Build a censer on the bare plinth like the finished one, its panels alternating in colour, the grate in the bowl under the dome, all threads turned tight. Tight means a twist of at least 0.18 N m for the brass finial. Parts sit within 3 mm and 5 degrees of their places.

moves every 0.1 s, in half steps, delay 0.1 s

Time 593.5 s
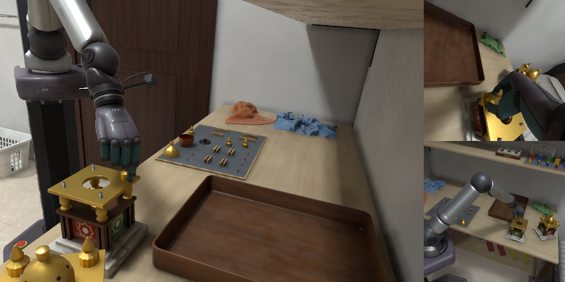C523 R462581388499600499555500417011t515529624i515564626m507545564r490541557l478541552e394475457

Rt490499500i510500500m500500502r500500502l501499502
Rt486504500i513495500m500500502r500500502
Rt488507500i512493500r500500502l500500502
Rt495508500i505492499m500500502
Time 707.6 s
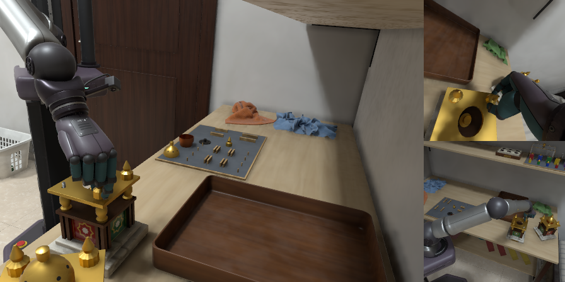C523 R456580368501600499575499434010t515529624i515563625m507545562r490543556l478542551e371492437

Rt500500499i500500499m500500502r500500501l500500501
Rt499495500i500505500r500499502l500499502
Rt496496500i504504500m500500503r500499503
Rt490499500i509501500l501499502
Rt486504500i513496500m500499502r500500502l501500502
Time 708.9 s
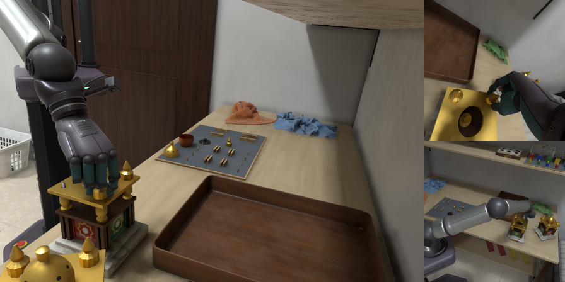C523 R456581368501600499575499434002t503534624i527558625m507545568r490542561l478541555e371493437

R498498502t511507497
Rt512508497i494490496m500500501r500500501l501500501
Rt512509496i494489495
Rt512511496
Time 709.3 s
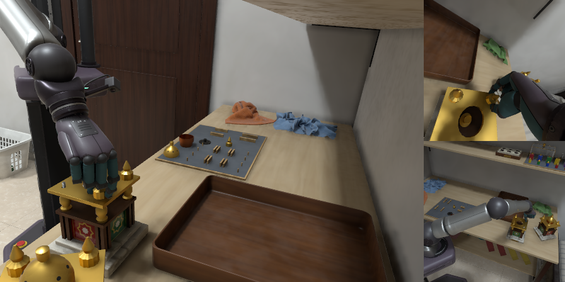C523 R456581368501600499575499434007t507531624i522561626m507544569r490542561l478541555e371493437

Ri496488495
Rt504500500i497500499
Rt502497500i498502500
Rt501495500i500504500
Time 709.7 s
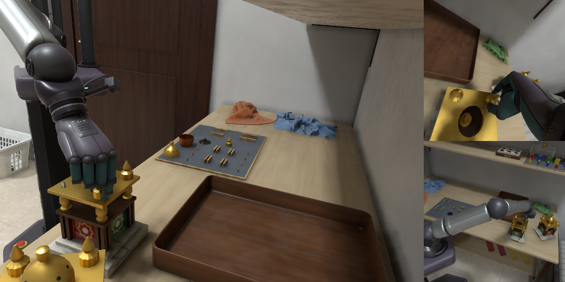C523 R456581368501600499575499434011t514528624i515564625m507545569r490542562l479541556e371493437

Rt498496500i502503500
Rt493499500i507500500
Rt488503500i512497500
Rt486507500i513493500
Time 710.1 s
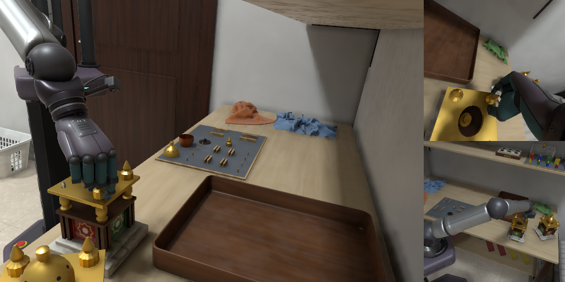C523 R456581368501600499575499434015t508525624i522566625m507545569r490542562l479541556e371493437

Rt491508500i509492499
Rt499510500i501491499
Rt507512499i495489497
Rt510512498i493487496
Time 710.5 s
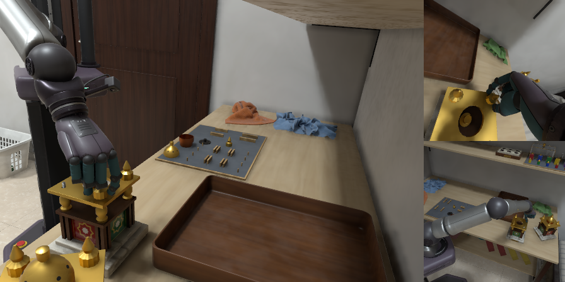C523 R456581368501600499575499434002t501534624i530558625m507545569r490542562l479541556e371493437

Rt511507499i494490497
Ri494491497
Rt511507498i494491496
Rt511507498i494491496
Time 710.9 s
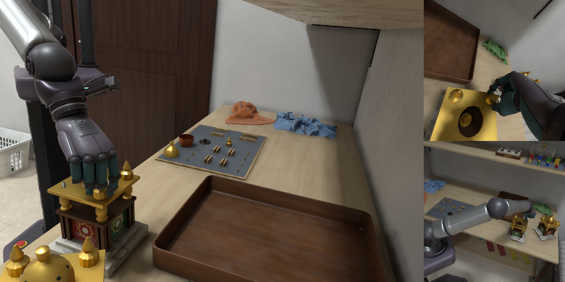C523 R456581368501600499575499434003t503534624i527558626m507545569r490542562l479541556e371493437

Rt512508497i494490495
Rt512509497i494490496
Rt512511497i494489496
hold
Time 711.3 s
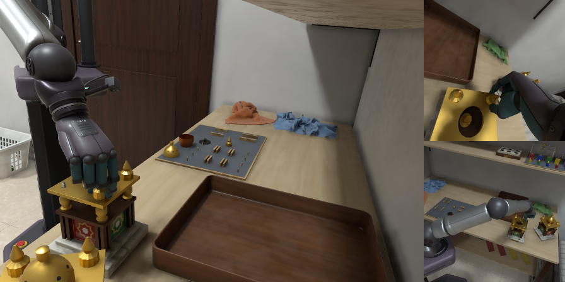C523 R456581368501600499575499434009t510530624i520562626m507545569r490542562l479541556e371493437

Rt509513496
Rt504499499i498501499
Rt502496499i499503499
Rt500496499i499504499
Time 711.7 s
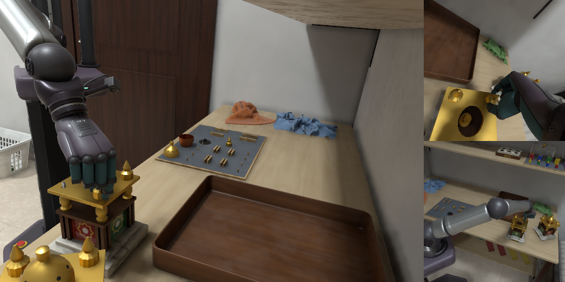C523 R455581367501600499575499434013t515527624i516565625m507545569r490542562l479541556e371493437

Rt495497500i504502500
Rt490501500i510498500
Rt486505500i513494500
Rt488507500i512493500
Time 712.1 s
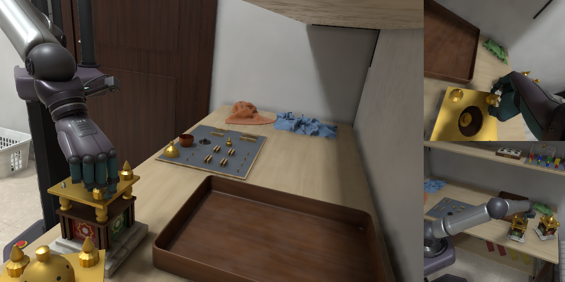C523 R456581368501600499575499434015t508525624i523566625m507545569r490542562l479541556e371493437

Rt495509500i504492499
Rt504511500i497490498
Rt510513499i493487497
Rt512508499i494490497
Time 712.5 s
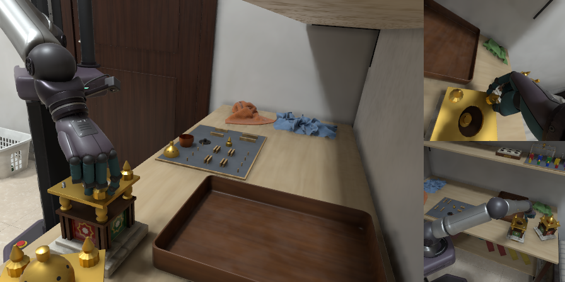C523 R456581368501600499575499434002t501535624i529558625m507545569r490542562l479541556e371493437

hold
Ri494491496
Rt511507498i494491496
Rt511508498i493490496
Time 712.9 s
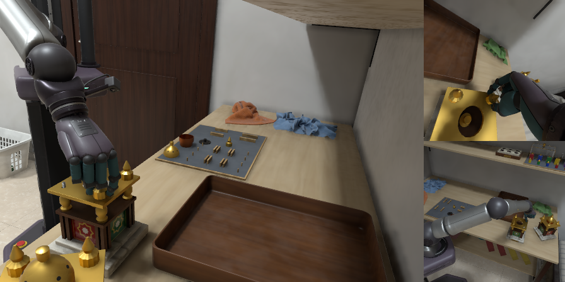C523 R456581368501600499575499434004t504533624i526559625m507545569r490542562l479541556e371493437

Rt512509497i494490496
Rt512510496i494489495
Rt511512496i495488495
Rt510513496
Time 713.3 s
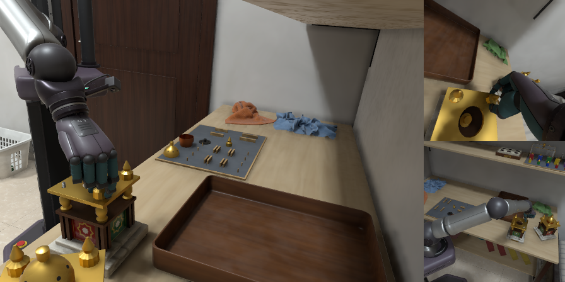C523 R456581368501600499575499434009t510529624i519562626m507545569r490542562l479541556e371493437

Rt504500500i497500500
Rt502497500i499502500
Rt501496500i500504500
Rt498497499i503502499
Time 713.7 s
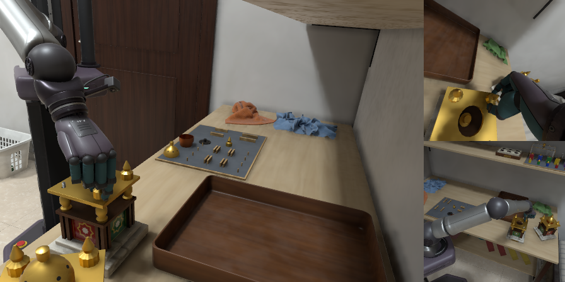C523 R455581368501600499575499434014t515526624i515566626m507545569r490542562l479541556e371493437

Rt492499500i508500500
Rt487504500i513496500
Rt486507500i512493500
Rt492508499i507492499
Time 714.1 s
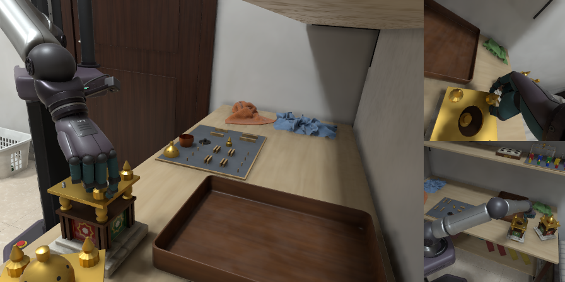C523 R456581368501600499575499434013t505527624i526565625m507545569r490542562l479541556e371493437

Rt501510499i499491498
Rt508512499i494488497
Rt510512499i493487497
Rt511507500i495490497
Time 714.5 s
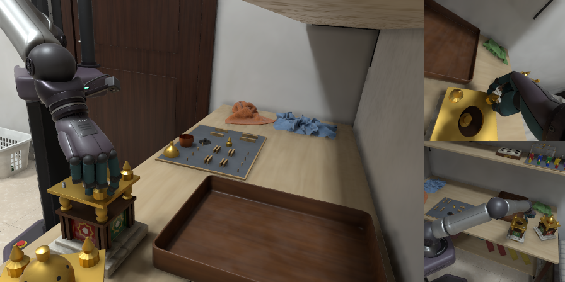C523 R456581368501600499575499434002t502535624i528558625m507545569r490542562l479541556e371493437

Rt511507499i495491496
Rt511507498i494491495
Rt511508498i493490496
Rt512508497i493490496
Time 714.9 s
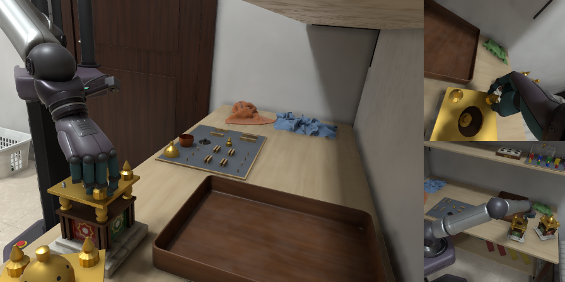C523 R456581368501600499575499434005t505532624i525560625m507545569r490542562l479541556e371493437

Rt512510497i494489496
Rt512511496i495488495
Ri496488495
Rt509513496i498487496
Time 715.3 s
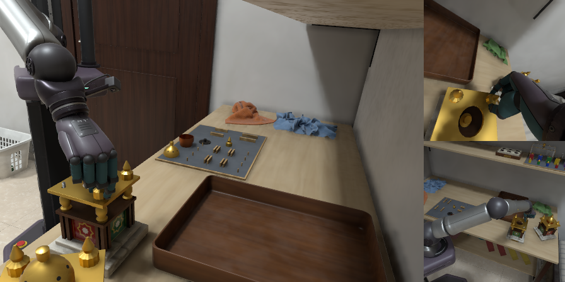C523 R456581368501600499575499434010t511529624i518563626m507545569r490542562l479541556e371493437

Rt503498500i499501500
Rt501495500i500504500
Rt499495500i502503500
Rt494498500i506501500
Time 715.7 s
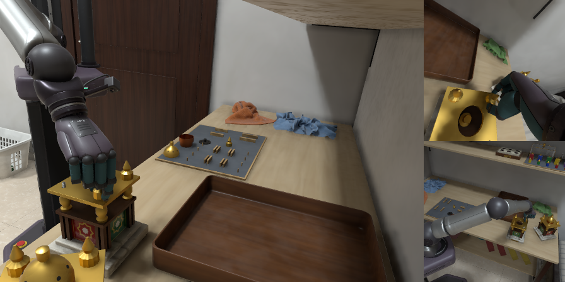C523 R455581368501600499575499434015t515525624i516567625m507545569r490542562l479541556e371493437

Rt488502500i511497500
Rt486507500i513494500
Rt490508499i510493499
Rt498509500i503492499
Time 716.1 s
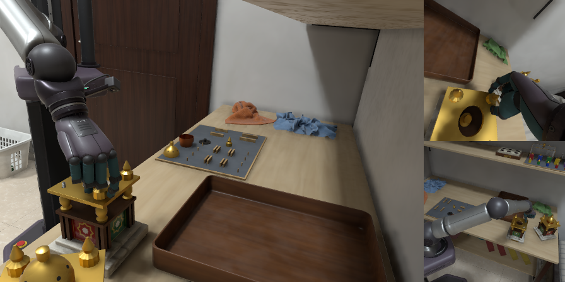C523 R456581368501600499575499434009t501530624i530562626m507545569r490542562l479541556e371493437

Rt506511499i496489497
Rt510512498i493487496
Rt511508499i494490497
Ri494491497
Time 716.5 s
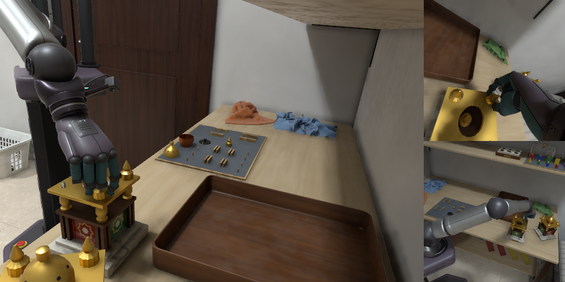C523 R456581368501600499575499434001t502535624i529557625m507545569r490542562l479541556e371493437

Rt511507499i494491496
Rt511508498i493491496
Rt511509497i493490495
Rt511510497i493490496
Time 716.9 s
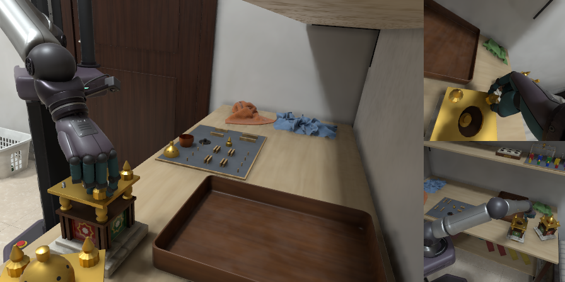C523 R456581368501600499575499434007t507531624i524561626m507545569r490542562l479541556e371493437

Rt510511496
Rt509512496i496488496
Rt508513496
Rt502499499i497500499
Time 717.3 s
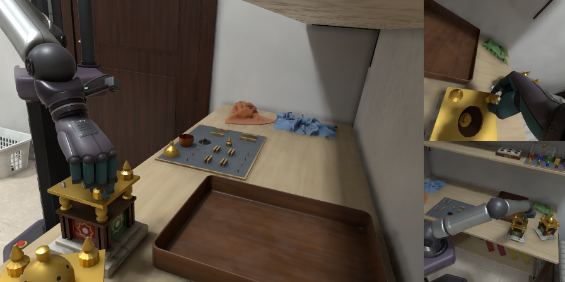C523 R456581367501600499575499434009t515529624i516563626m507545569r490542562l479541556e371493437

Rt500496499i499503499
Rt499495500i500504500
Rt496497500i504502500
Rt490500500i509499500
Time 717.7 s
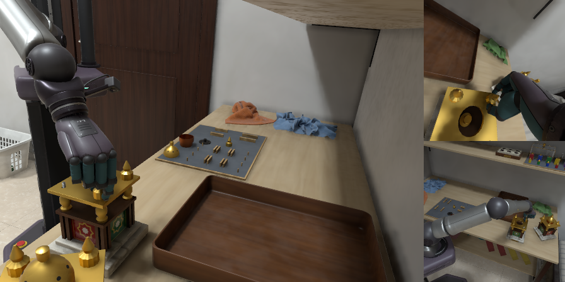C523 R456581368501600499575499434015t515526624i515566625m507545569r490542562l479541556e371493437

Rt486505500i513495500
Rt487507500i512493500
Rt494508500i506493499
Rt503510499i499490498
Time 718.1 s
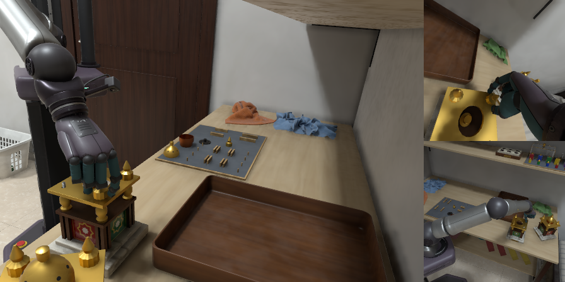C523 R456581368501600499575499434008t500530624i530561625m507545569r490542562l479541556e371493437

Rt509512499i494488497
Rt511508499i493490497
hold
Rt510506499
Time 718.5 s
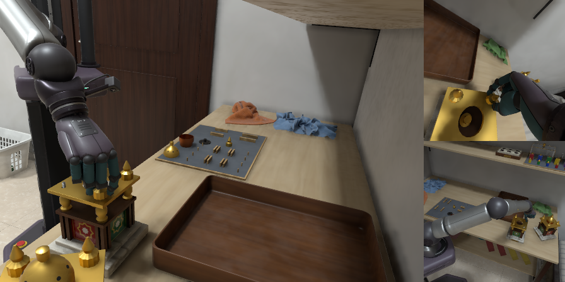C523 R456581368501600499575499434001t503535624i527557625m507545569r490542562l479541556e371493437

Rt511507498i495491496
Rt511508498i494491496
Rt512509497i494491496
Rt511510497i494490496
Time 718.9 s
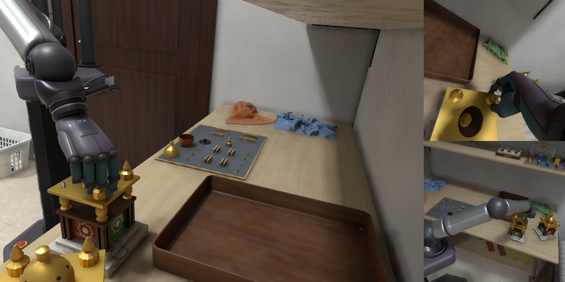C523 R456581368501600499575499434006t507532624i523560626m507545569r490542562l479541556e371493437

Rt511511496
Ri496488495
Rt504499499i497500499
Rt502497500i498502500
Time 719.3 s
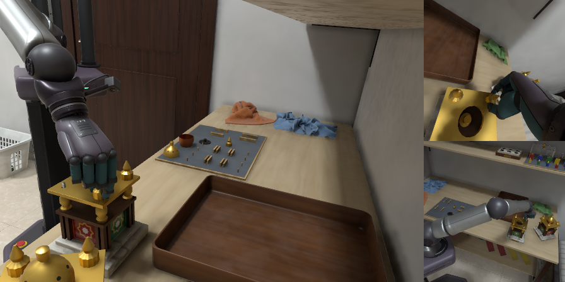C523 R456581368501600499575499434010t514529624i516563625m507545569r490542562l479541556e371493437

Rt501495500i500504500
Rt498496500i502503500
Rt493499500i507501500
Rt487503500i512497500
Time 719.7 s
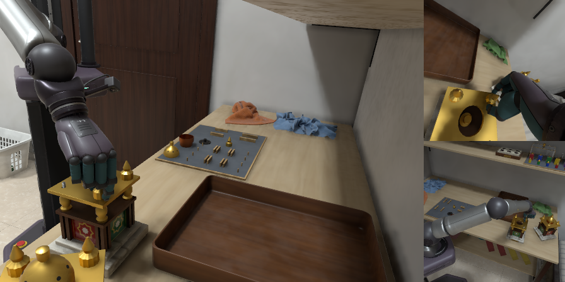C523 R455581368501600499575499434016t513524624i518567625m507545569r490542562l479541556e371493437

Rt486507500i513493500
Rt491508500i509492500
Rt499510500i501491499
Rt507512499i495489497
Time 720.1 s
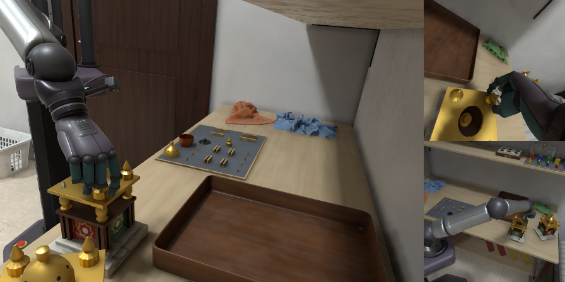C523 R456581368501600499575499434006t500531624i531560626m507545569r490542562l479541556e371493437

Rt510512498i493487496
Rt511507499i494490497
hold
Rt511506499i494491496
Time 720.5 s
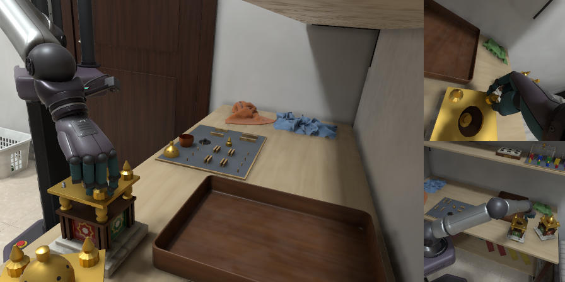C523 R456581368501600499575499434001t503535624i528558626m507545569r490542562l479541556e371493437

Rt511507498i493491495
Rt512508497i493491495
Rt512509496i493490495
Rt512511497i495489496
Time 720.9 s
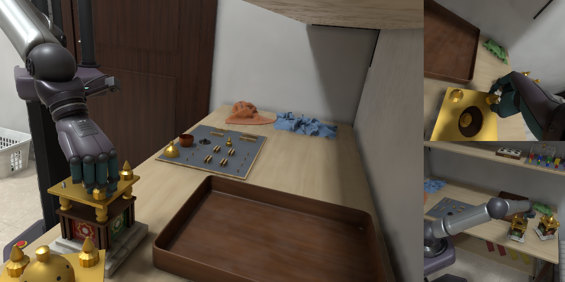C523 R456581368501600499575499434007t507531624i523561625m507545569r490542562l479541556e371493437

Ri496488496
Rt509513496
Rt503499499i497500499
Rt502496499i499503499
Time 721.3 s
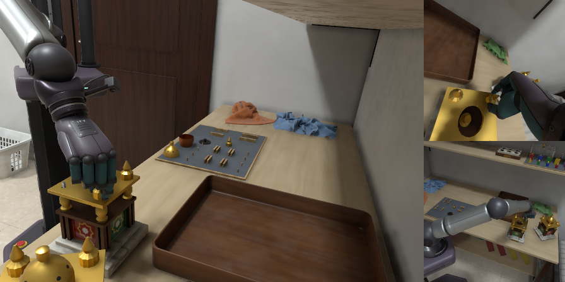C523 R455581367501600499575499434010t514529624i516563626m507545569r490542562l479541556e371493437

Rt500496500i500503500
Rt496497500i505502500
Rt489501500i510498500
Rt486505500i514495500
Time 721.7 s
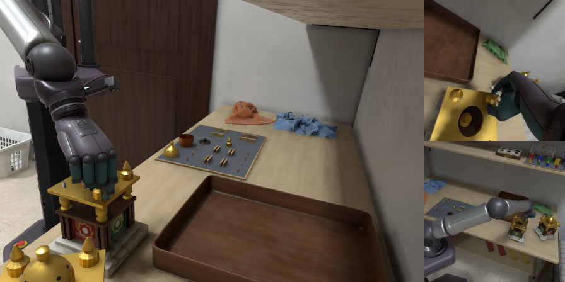C523 R456581368501600499575499434016t510525624i520566625m507545569r490542562l479541556e371493437

Rt488507500i512493500
Rt496509500i504492499
Rt505511500i497489498
Rt510513498i493487496
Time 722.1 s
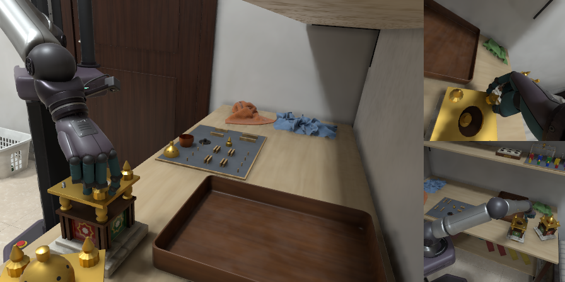C523 R456581368501600499575499434002t501534624i530558625m507545569r490542562l479541556e371493437

Rt511508499i493490497
hold
Rt511507499
Rt511508498i494490496
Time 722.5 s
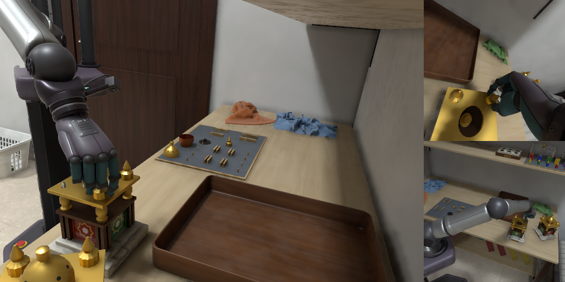C523 R456581368501600499575499434004t503533624i527559626m507545569r490542562l479541556e371493437

Rt512509497i494490495
Ri493490495
Rt510511496i494489495
Rt509512496
